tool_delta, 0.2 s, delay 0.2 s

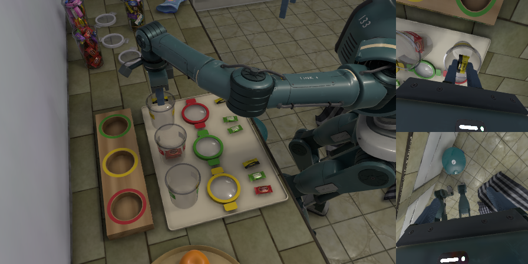R 321 578 1062, 0 100 0, 48 0 88, 110. L -115 655 677, 0 100 -1, -24 1 97, 22. Base. Camera 772, 0 77 64, 100 0 0

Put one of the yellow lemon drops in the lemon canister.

R500500500 L499500561500500500492 B500500500
